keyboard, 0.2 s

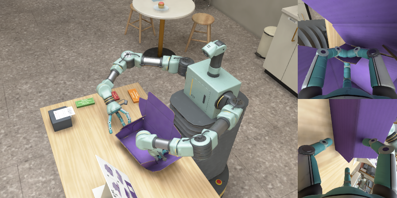R -100 1251 1158, 51 57 -64, -7 -72 -69, 107, tips 0 -50 147, 43 26 147, -73 42 145. L 133 1279 991, 48 81 33, -31 51 -80, 0, tips 0 6 132, 5 -2 132, -10 -6 132. Base. Camera 2127, 3 67 74, 100 -4 0

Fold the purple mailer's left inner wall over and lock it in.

R> d9 f3 s10 l1 L> a2 f3 s1 i2 l3 z14
